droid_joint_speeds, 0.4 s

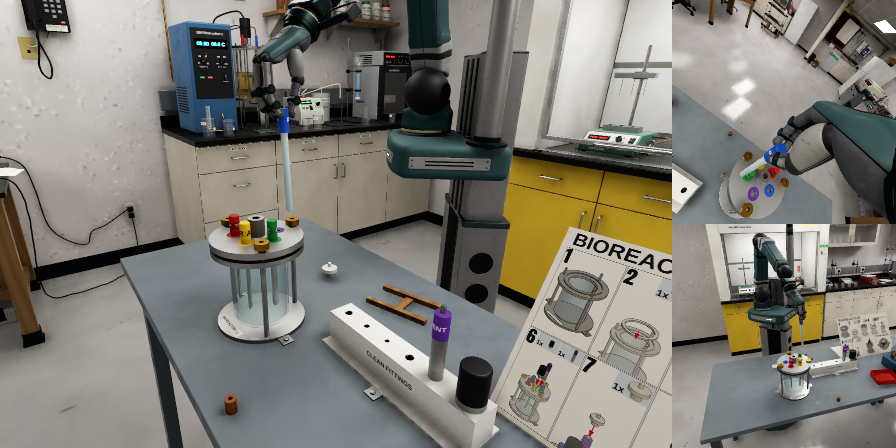R joints -53 5 116 20 13, 351 420 423, -8 11 -99, 74 68 1, 10, tips 16 34 124, 24 59 125, 6 59 125. Torso joints 738. Base. Camera 206 1105 478, 7 -93 -35, -100 -8 1

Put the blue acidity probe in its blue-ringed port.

[0.37, 0.06, -0.05, -0.01, -0.01, 1.00, 0.000, 0.000, 0.000, 0.000, 0.000, 0.000, 0.000, 0.000, 0.000, 0.000, 0.000, 0.000, 0.000]
